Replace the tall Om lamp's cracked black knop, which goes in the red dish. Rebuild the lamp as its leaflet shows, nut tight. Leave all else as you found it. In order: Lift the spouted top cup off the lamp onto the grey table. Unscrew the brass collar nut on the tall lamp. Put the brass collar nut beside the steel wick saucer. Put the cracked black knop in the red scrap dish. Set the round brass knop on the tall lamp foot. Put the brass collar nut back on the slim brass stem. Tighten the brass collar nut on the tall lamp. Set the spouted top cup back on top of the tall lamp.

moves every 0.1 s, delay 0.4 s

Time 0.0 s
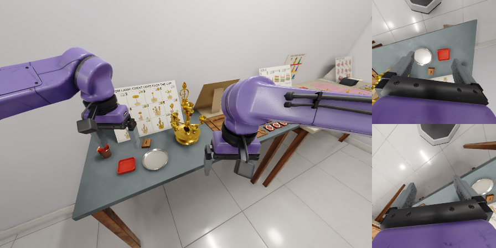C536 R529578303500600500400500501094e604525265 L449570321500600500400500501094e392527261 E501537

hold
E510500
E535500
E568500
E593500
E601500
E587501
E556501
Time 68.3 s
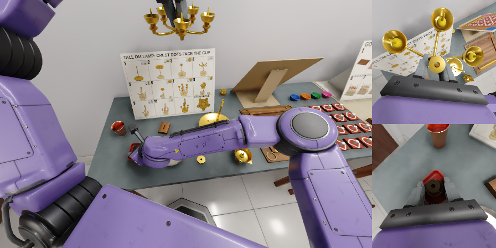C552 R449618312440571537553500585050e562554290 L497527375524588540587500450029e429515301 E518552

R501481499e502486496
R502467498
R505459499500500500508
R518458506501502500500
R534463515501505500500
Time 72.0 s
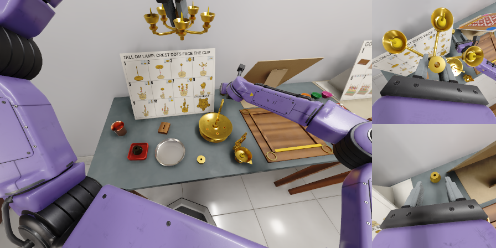C552 R557603397510558581599500488055e595556282 L497527375524588540587500450029e429515301 E518552

hold
R499499500
hold
hold
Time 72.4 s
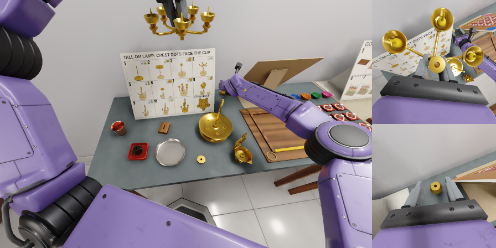C552 R558606407510558581599500488055e586562286 L497527375524588540587500450029e429515301 E518552

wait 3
R500505501
R501512503
R502520505
R502524506
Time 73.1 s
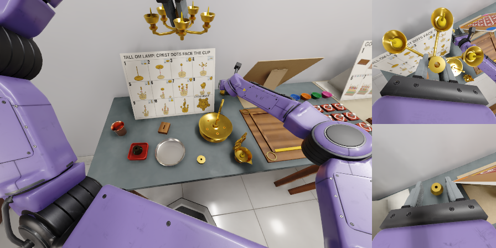C552 R558606408510557581599500488055e586562287 L497527375524588540587500450029e429515301 E518552

R502523506
R501520505
R501515504
R500511503
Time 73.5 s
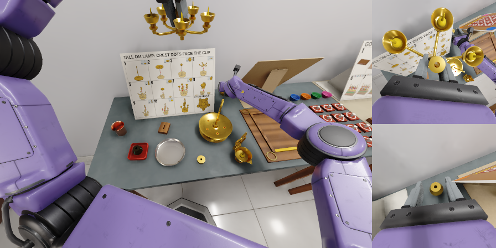C552 R559610409510557581599500488055e585564287 L497527375524588540587500450029e429515301 E518552

R501507501
hold
hold
hold
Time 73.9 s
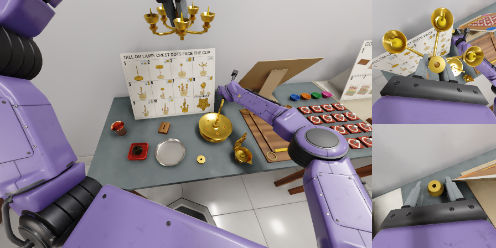C552 R559617411510557581599500488055e582569288 L497527375524588540587500450029e429515301 E518552

R500499499500500500460
R500499499500500500460
R500499499500500500460
R500499499500500500490
R500499499500500500490
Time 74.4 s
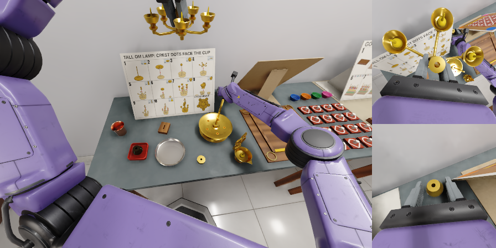C552 R559618411510557581599500488055e581570289 L497527375524588540587500450029e429515301 E518552

R500499499500500500490
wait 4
R499490499
R499480497
R498466487
R497459473
R496459457
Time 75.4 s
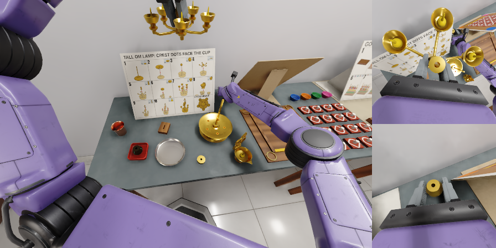C552 R559618412510557581599500488041e581570289 L497527375524588540587500450029e429515301 E518552

R495464444
R495468438
R495467436500501500500
R497463438
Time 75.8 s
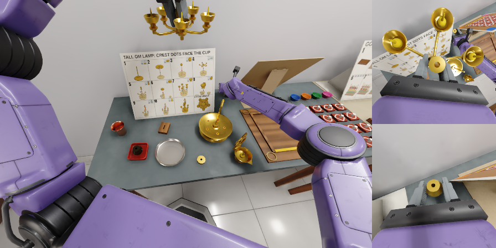C552 R558609407510557581599500488041e585565287 L497527375524588540587500450029e429515300 E518552

R498459440500502500500
R501454444500503500500
R502450448500503500500
R502447451499504500500
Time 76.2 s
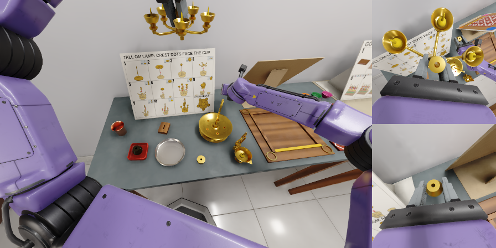C552 R557599388510557582599500488041e599552278 L497527375524588540587500450029e429515301 E518552

R500446451499504500500
R494449449500505500500
R488454447500505500500
R478463445500506500500
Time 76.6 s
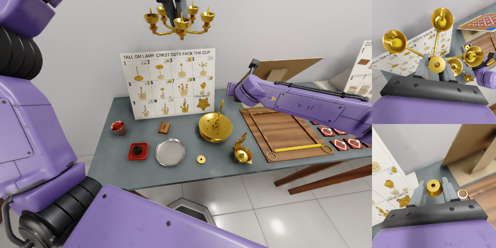C552 R557584371512557581599500485041e607542267 L497527375524588540587500450029e429515301 E518552

R470472444500507500500
R461485446500507499500
R456495450500507499500
R457503458500506500500
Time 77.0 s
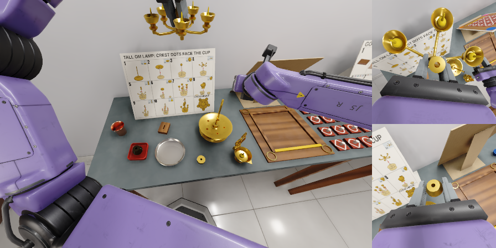C552 R555569355516557580598500480041e609532257 L497527375524588540587500450029e429515301 E518552

R461507466500505500500
R471508476
R480506484500502500500
R489503490
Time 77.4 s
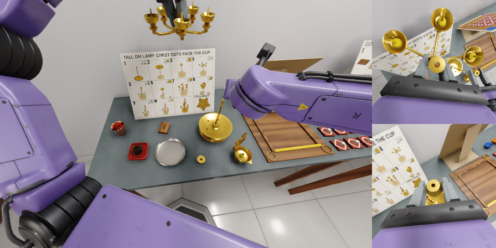C552 R541564337523557579596500472041e601522254 L497527375524588540587500450029e429515301 E518552

hold
hold
R499499498
hold
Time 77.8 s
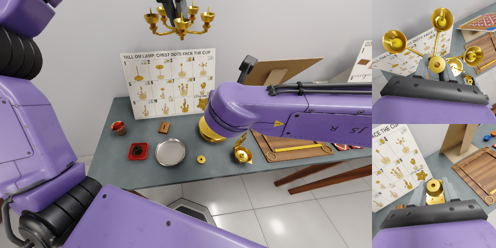C552 R533567331525557578595500469041e595519256 L497527375524588540587500450029e429515301 E518552

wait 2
R502500505
R504500512
R506501520
R508501524
R507502523
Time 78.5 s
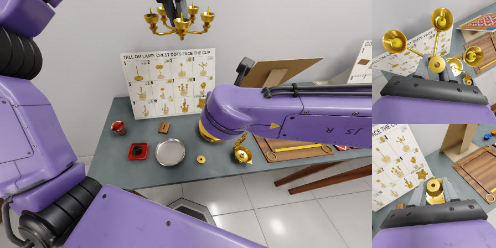C552 R532567331525557578595500469041e594518256 L497527375524588540587500450029e429515301 E518552

R506502519
R504503512
R502504506
R501505501
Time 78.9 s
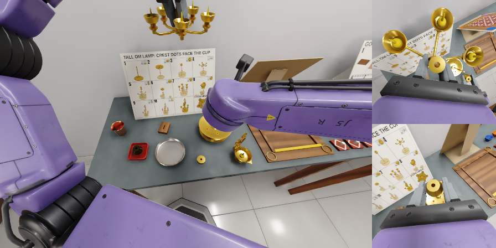C552 R534568338525558578595500469041e595521259 L497527375524588540587500450029e429515301 E518552

R500505499
hold
hold
R500500499
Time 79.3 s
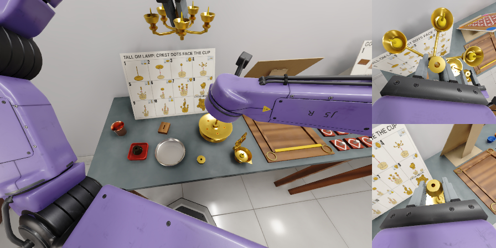C552 R536569342525558578595500469041e595522260 L497527375524588540587500450029e429515301 E518552

hold
hold
hold
hold
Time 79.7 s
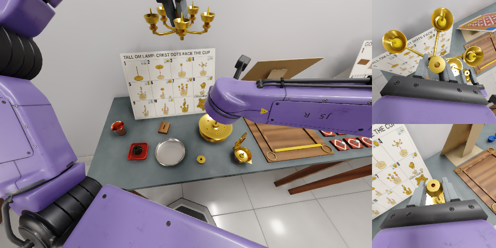C552 R536571342525557578595500469041e594522261 L497527375524588540587500450029e429515301 E518552

R500507498
R500516498
R500530499
R500541499
R500548499
R499553498
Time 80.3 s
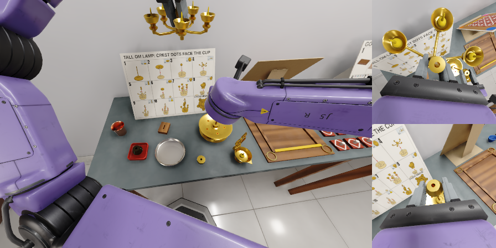C552 R536571342525557578595500469041e595522261 L497527375524588540587500450029e429515301 E518552

R499551498
R499548498
R499539498
R500529498
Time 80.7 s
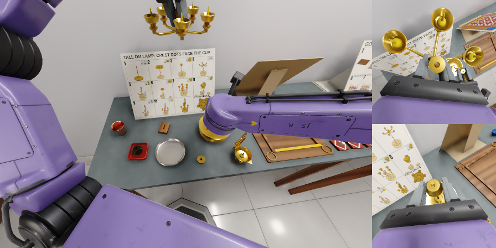C552 R536583342525557578595500469041e594526265 L497527375524588540587500450029e429515301 E518552

R500520499
R500514499
R500507499
hold
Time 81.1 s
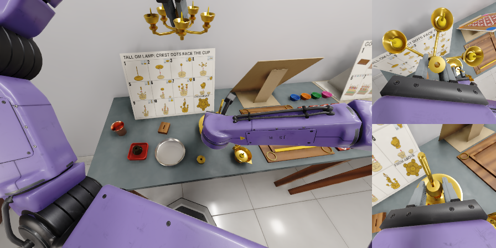C552 R536599342525557578595500469041e592531271 L497527375524588540587500450029e429515301 E518552

hold
hold
R499500499500500500517
hold
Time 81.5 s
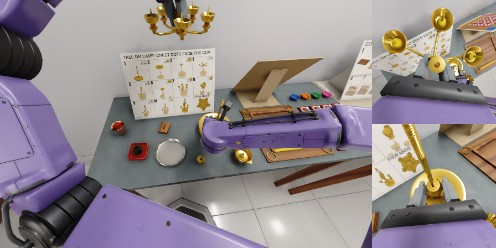C552 R536605342525557578595500469041e591533273 L497527375524588540587500450029e429515301 E518552

hold
hold
R500499497 L500497497
R498494491 L504501494
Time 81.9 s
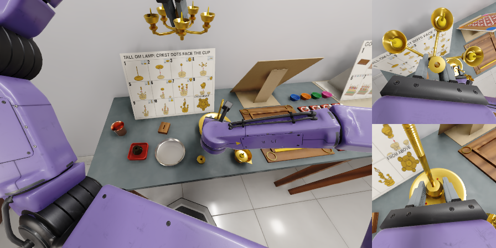C552 R536605342525557578595500469058e591534273 L497527375524588540587500450029e429515301 E518552

R496487484500500500536 L509507490
R492475473500498500500 L515514484e494499497
R490463467499494500500 L521520479e494499497
R492450471498484499500 L524524475e494500498
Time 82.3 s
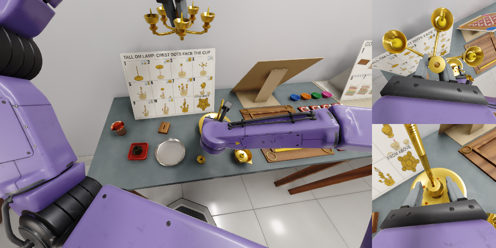C552 R536605342525558578595500469058e591534273 L497527375524588540587500450029e429515301 E518552

R495441479496474499500 L526527474e496501500
R501439485495465499500 L527528473e498501501
R506443487494460499500 L528529474e501501501
R510452484494458499500 L527528474
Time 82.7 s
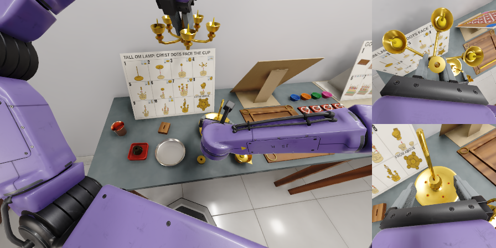C552 R533595333520558579597500475094e595528267 L503534369524588541587500450029e427515300 E518552

R514461482495457498500 L527528474
R518474478495457498500 L526528474
R522486475495456498500 L526528474
R527499472495456498500 L527528474
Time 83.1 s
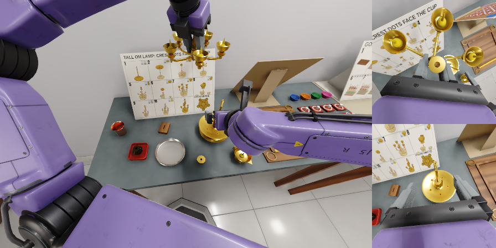C552 R534577328490564576599497515094e614532250 L512544362523588541587500450029e427516301 E518552

R532512468496456498500 L526527474
R536524465496457498500 L525526475
R539535463496458497500 L522524478
R540543463496460497500 L517518482
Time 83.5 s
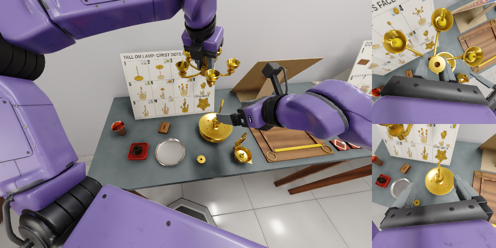C552 R539572322463569562584497554094e624542239 L519553355524588541587500450029e429516302 E518552

R539547464496464497500 L512512486
R532547469496470497500 L507506491
R524542475497477498500 L503501495
R512533484498485498500
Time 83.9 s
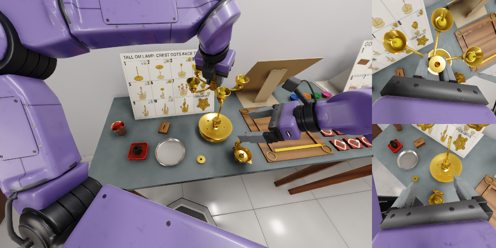C552 R551579312442573536551497586094e631555227 L527562348523588541587500450029e433516303 E518552

R503524491499491499500
hold
hold
hold
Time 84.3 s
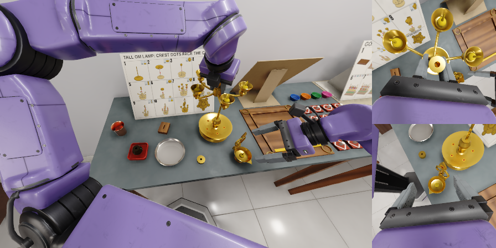C552 R560594302436576514521499598094e633562220 L530566345524588540587500450029e435516304 E518552

hold
hold
L504497494
L509498490
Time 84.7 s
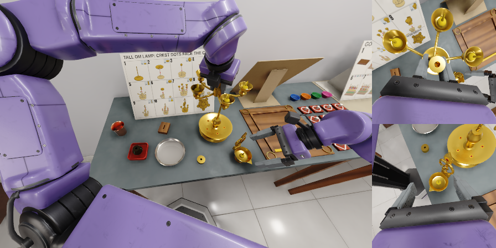C552 R561598301436576510515500599094e633563220 L530566345524588540587500450029e435516304 E518552

L514499486
R500500499 L515500485
L511502488
L506503492
L502504496
L500504497
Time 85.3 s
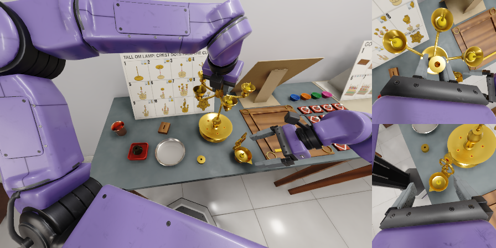C552 R561598301436576510515500599094e633563220 L532566343523588540587500450029e437516304 E518552

L500502498
L500500498
hold
hold
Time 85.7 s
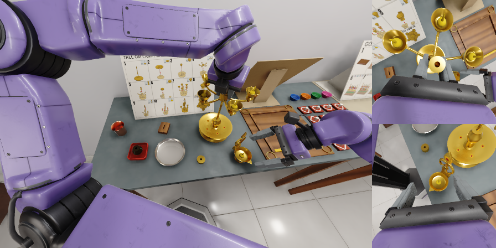C552 R561599301436576510515500599094e633563220 L535568340524588540587500450029e440516304 E518552

hold
hold
hold
L499504499
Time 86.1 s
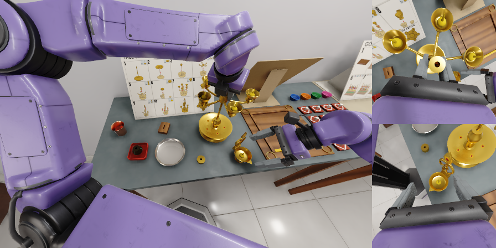C552 R561599301436576510515500599094e633563220 L536569340524588540587500450029e440516304 E518552

L499511499
L499516499
L499517498
L499519498
L499523498
L499530499
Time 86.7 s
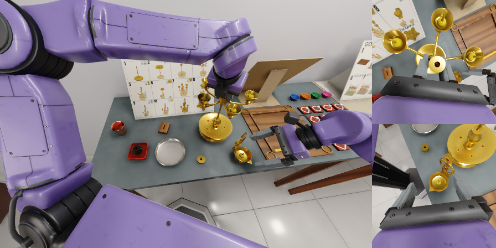C552 R561599301436576510515500599094e633563220 L536572340524588541587500450029e440516305 E518552

L499535499e505506507
L499535499
L500531498
L500523498
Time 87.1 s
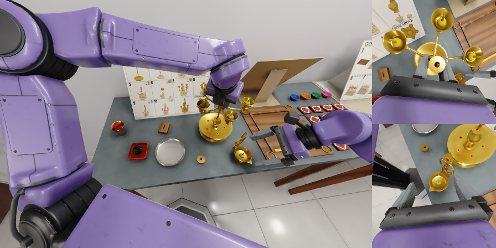C552 R561599301436576510515500599094e633563220 L536579340524588541587500450029e440518306 E518552

L500515498
L499508499
hold
hold
